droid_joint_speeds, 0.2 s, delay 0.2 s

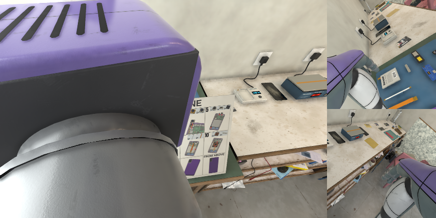R joints 123 25 -68 125 -97 111 -84, 355 -11 1265, 0 0 -100, 100 0 0, 96, tips 15 -12 123, 21 106 124, 4 106 125, -13 107 122. L joints 14 119 -70 95 53 36 46, 261 585 990, 12 -2 -99, -98 12 -12, 72, tips 15 12 123, 15 -105 124, 6 -44 75, -10 -40 66. Torso joints 507. Base. Head 70 50. Camera 66 73 1397, 22 61 -76, 94 -34 0

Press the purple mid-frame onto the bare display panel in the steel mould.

[0.00, 0.00, 0.00, 0.00, 0.00, 0.00, 0.00, 0.00, 0.000, 0.000, 0.000, 0.000, 0.000, 0.000, 0.000, 0.000, 0.000, 0.000, 0.000, 0.000, -0.05, 0.26, -0.66, -0.22, -0.24, 0.87, 0.09, 0.25, 0.000, 0.000, 0.000, 0.000, 0.000, 0.000, 0.000, 0.000, 0.000, 0.000, 0.000, 0.000, -0.001, 0.000, 0.000, 0.00, 0.00, 0.00]
